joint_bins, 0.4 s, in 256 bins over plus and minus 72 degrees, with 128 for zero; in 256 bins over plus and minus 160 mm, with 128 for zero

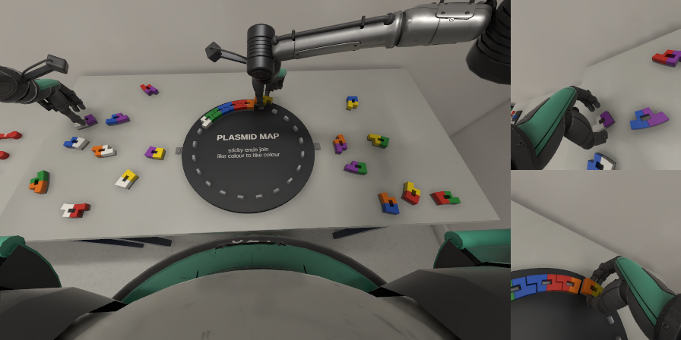R joints 101 25 -109 99 54 -76 102, 538 -44 51, 0 0 -100, 95 -30 0, 24, tips 15 27 124, 24 66 126, 6 66 125, -10 42 56, -22 42 51. L joints 114 83 -125 100 56 -50 60, 507 487 41, 0 0 -100, -88 -47 0, 47, tips 15 -16 124, 24 -78 125, 7 -78 125, -10 -40 66, -21 -39 60. Torso joints 271. Base. Head -2 58. Camera 108 -3 443, 44 -2 -90, -4 -100 0

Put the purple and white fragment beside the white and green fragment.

128 128 128 128 128 128 128 25 128 128 128 128 128 128 128 128 128 128 128 128 128 128 128 127 127 128 127 127 128 130 126 128 128 128 128 128 128 128 128 128 128 128 128 128 128 128 128 128 128 128 128 128
